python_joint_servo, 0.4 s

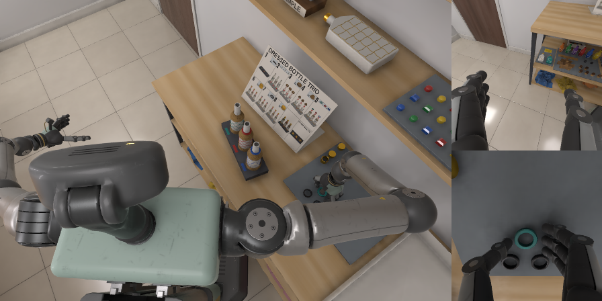R joints 88 84 -132 95 -47 -5 -122, 334 -558 30, -1 -1 -100, -74 -67 1, 49, tips 0 -34 144, 23 33 146, 0 33 147, -23 33 146. L joints 19 57 -13 43 -58 28 100, 566 575 92, 69 -46 -56, -58 -81 -6, 126, tips 0 76 145, 23 -74 146, 0 -73 147, -23 -74 147. Torso joints 824. Base. Camera -25 -183 1155, 43 5 -90, 5 -100 -3
right.servo_j([1.541, 1.460, -2.304, 1.663, -0.817, -0.079, -2.125])
right.gripper.move(0.049)
right.move_thumb(0.000, -0.034, 0.144)
right.move_index(0.023, 0.033, 0.146)
right.move_middle(0.000, 0.033, 0.147)
right.move_ring(-0.023, 0.033, 0.146)
left.servo_j([0.329, 0.999, -0.223, 0.747, -1.019, 0.482, 1.748])
left.gripper.move(0.126)
left.move_thumb(0.000, 0.076, 0.145)
left.move_index(0.023, -0.074, 0.146)
left.move_middle(0.000, -0.073, 0.147)
left.move_ring(-0.023, -0.074, 0.147)
torso.move(0.824)
base.move(0.000, 0.000, 0.000)

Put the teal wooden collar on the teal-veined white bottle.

right.servo_j([1.508, 1.450, -2.290, 1.651, -0.794, -0.077, -2.126])
right.gripper.move(0.025)
right.move_thumb(0.000, -0.028, 0.144)
right.move_index(0.023, 0.024, 0.146)
right.move_middle(0.000, 0.025, 0.146)
right.move_ring(-0.023, 0.024, 0.146)
left.servo_j([0.329, 0.999, -0.224, 0.746, -1.018, 0.482, 1.747])
left.move_thumb(0.000, 0.075, 0.145)
left.move_index(0.023, -0.074, 0.147)
